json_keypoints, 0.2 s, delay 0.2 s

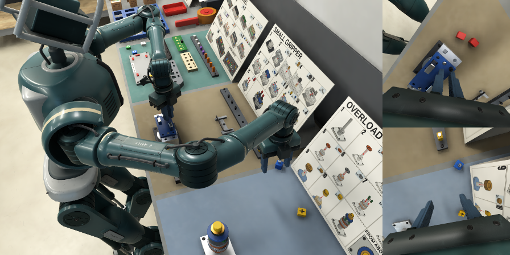R 568 -282 108, 0 -1 -100, 100 0 0, 63. L 309 73 86, 0 -1 -100, 86 50 0, 13. Base. Camera 201 -889 938, 14 71 -69, 96 -26 -7
{"right": {"points": [567.6, -281.7, 227.9, 526.4, -282.4, 107.8, 609.1, -282.4, 107.9]}, "left": {"points": [308.4, 73.3, 206.2, 323.1, 81.0, 86.3, 294.6, 64.4, 86.2]}, "base": [0.0, 0.0, 0.000]}

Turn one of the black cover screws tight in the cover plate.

{"right": {"points": [567.4, -281.4, 228.0, 526.3, -282.2, 107.9, 608.9, -282.2, 108.1]}, "left": {"points": [310.4, 78.0, 206.4, 313.2, 94.7, 86.5, 307.9, 62.1, 86.4]}, "base": [0.2, 0.0, 0.000]}
